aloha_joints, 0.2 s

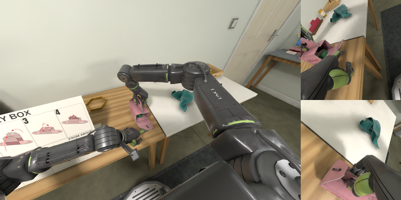R joints 95 23 -101 77 85 -99 139, 539 -147 97, -6 29 -95, 5 -95 -30, 0, tips 16 40 123, 21 54 125, 4 54 125, -13 53 122, -28 51 109. L joints 65 23 -87 123 46 -72 45, 328 -50 27, -7 6 -100, -57 82 9, 0, tips 31 -79 95, 27 -143 97, 5 -40 64, -10 -38 59, -22 -38 55. Torso joints 347. Base. Head -24 43. Camera 99 -35 545, 67 -30 -68, -41 -91 0
[1.138, 0.406, -1.510, 2.141, 0.808, -1.256, 0.780, 0.00, 0.031, -0.079, 0.095, 0.027, -0.143, 0.097, 0.005, -0.040, 0.064, -0.010, -0.038, 0.059, -0.022, -0.038, 0.055, 1.657, 0.403, -1.755, 1.347, 1.490, -1.734, 2.427, 0.00, 0.016, 0.040, 0.123, 0.021, 0.054, 0.125, 0.004, 0.054, 0.125, -0.013, 0.053, 0.122, -0.028, 0.051, 0.109, 0.347, 0.000, 0.000, 0.000, -0.420, 0.751]

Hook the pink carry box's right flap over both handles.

[1.161, 0.393, -1.489, 2.136, 0.841, -1.271, 0.777, 0.00, 0.031, -0.079, 0.095, 0.027, -0.144, 0.096, 0.005, -0.040, 0.065, -0.010, -0.038, 0.059, -0.021, -0.037, 0.055, 1.625, 0.412, -1.766, 1.381, 1.442, -1.692, 2.477, 0.00, 0.016, 0.057, 0.116, 0.020, 0.040, 0.119, 0.004, 0.049, 0.123, -0.012, 0.052, 0.121, -0.028, 0.051, 0.109, 0.347, 0.000, 0.000, 0.000, -0.420, 0.751]
